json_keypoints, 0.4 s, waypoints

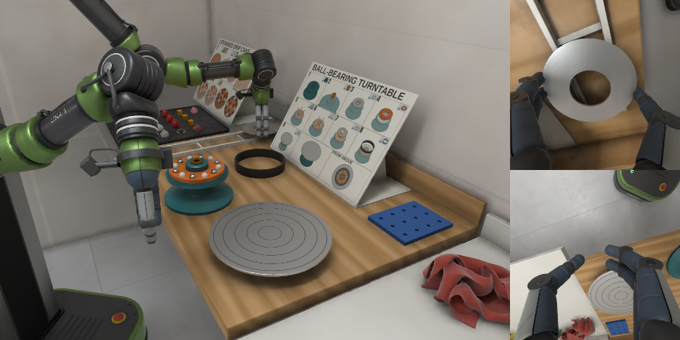R 533 -279 152, 0 0 -100, -42 91 0, 29, tips 0 -24 146, 12 23 147, -12 23 147. L 586 513 36, 0 0 -100, -24 97 0, 122, tips 0 64 145, 12 -75 144, -12 -75 144. Base. Camera 793 -778 522, -15 88 -45, 98 17 0
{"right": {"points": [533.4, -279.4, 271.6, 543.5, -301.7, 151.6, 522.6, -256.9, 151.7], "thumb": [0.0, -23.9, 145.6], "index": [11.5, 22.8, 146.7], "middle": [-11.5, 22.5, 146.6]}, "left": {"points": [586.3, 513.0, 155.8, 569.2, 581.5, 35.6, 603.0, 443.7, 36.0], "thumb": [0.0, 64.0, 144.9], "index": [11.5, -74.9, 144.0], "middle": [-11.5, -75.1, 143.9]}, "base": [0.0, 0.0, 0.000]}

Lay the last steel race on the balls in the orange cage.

{"right": {"points": [533.1, -279.9, 271.6, 543.3, -302.1, 151.6, 522.4, -257.1, 151.7], "thumb": [0.0, -24.0, 145.6], "index": [11.5, 22.9, 146.7], "middle": [-11.5, 22.7, 146.5]}, "left": {"points": [571.7, 436.0, 191.2, 571.1, 498.9, 70.7, 572.0, 371.4, 71.6], "thumb": [0.0, 40.5, 147.4], "index": [11.5, -60.7, 148.2], "middle": [-11.5, -57.4, 148.7]}, "base": [0.0, 0.1, 0.000]}
